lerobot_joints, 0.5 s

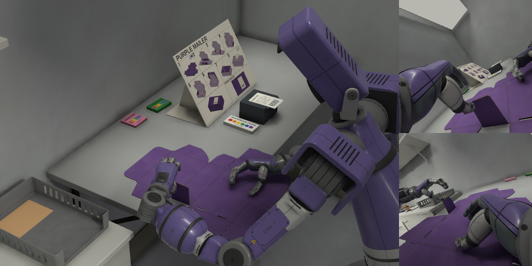R joints 22 41 -29 120 49 -14 39, 419 -39 25, 13 85 -50, 97 0 26, 56, tips 15 11 124, 21 82 126, 4 82 125, -13 83 121. L joints 57 29 -10 80 110 -68 -74, 570 126 104, 25 -69 -68, -24 63 -74, 47, tips 15 -15 125, 21 -77 125, 4 -77 125, -12 -78 121. Torso joints 376. Base. Camera -322 1396 1273, 45 -71 -54, -85 -53 0
{"right_j1.pos": 22.4, "right_j2.pos": 41.2, "right_j3.pos": -29.1, "right_j4.pos": 119.7, "right_j5.pos": 48.9, "right_j6.pos": -14.4, "right_j7.pos": 38.9, "right_grip.pos": 59, "right_thumb_x.pos": 15.0, "right_thumb_y.pos": 10.7, "right_thumb_z.pos": 124.5, "right_index_x.pos": 21.0, "right_index_y.pos": 82.1, "right_index_z.pos": 125.6, "right_middle_x.pos": 4.4, "right_middle_y.pos": 82.3, "right_middle_z.pos": 124.8, "right_ring_x.pos": -12.7, "right_ring_y.pos": 82.9, "right_ring_z.pos": 121.4, "left_j1.pos": 56.6, "left_j2.pos": 28.7, "left_j3.pos": -10.5, "left_j4.pos": 79.7, "left_j5.pos": 109.6, "left_j6.pos": -67.5, "left_j7.pos": -74.1, "left_grip.pos": 49, "left_thumb_x.pos": 15.3, "left_thumb_y.pos": -15.5, "left_thumb_z.pos": 124.6, "left_index_x.pos": 20.7, "left_index_y.pos": -77.3, "left_index_z.pos": 125.4, "left_middle_x.pos": 4.2, "left_middle_y.pos": -77.4, "left_middle_z.pos": 125.3, "left_ring_x.pos": -12.1, "left_ring_y.pos": -78.3, "left_ring_z.pos": 121.5, "t1.pos": 375.6, "forward.pos": 0.0, "left.pos": 0.0, "turn_left.pos": 0.0}

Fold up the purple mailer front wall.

{"right_j1.pos": 32.3, "right_j2.pos": 46.3, "right_j3.pos": -34.4, "right_j4.pos": 121.4, "right_j5.pos": 52.4, "right_j6.pos": -20.5, "right_j7.pos": 34.8, "right_grip.pos": 17, "right_thumb_x.pos": 16.7, "right_thumb_y.pos": 43.7, "right_thumb_z.pos": 117.5, "right_index_x.pos": 20.0, "right_index_y.pos": 63.5, "right_index_z.pos": 122.6, "right_middle_x.pos": 4.4, "right_middle_y.pos": 72.1, "right_middle_z.pos": 123.4, "right_ring_x.pos": -13.0, "right_ring_y.pos": 77.6, "right_ring_z.pos": 121.8, "left_j1.pos": 33.0, "left_j2.pos": 31.8, "left_j3.pos": -5.7, "left_j4.pos": 107.3, "left_j5.pos": 109.3, "left_j6.pos": -56.9, "left_j7.pos": -70.7, "left_grip.pos": 41, "left_thumb_x.pos": 15.4, "left_thumb_y.pos": -21.1, "left_thumb_z.pos": 124.6, "left_index_x.pos": 20.6, "left_index_y.pos": -73.0, "left_index_z.pos": 125.5, "left_middle_x.pos": 3.7, "left_middle_y.pos": -75.0, "left_middle_z.pos": 125.3, "left_ring_x.pos": -12.1, "left_ring_y.pos": -76.3, "left_ring_z.pos": 121.5, "t1.pos": 375.3, "forward.pos": 0.0, "left.pos": -0.2, "turn_left.pos": 0.0}
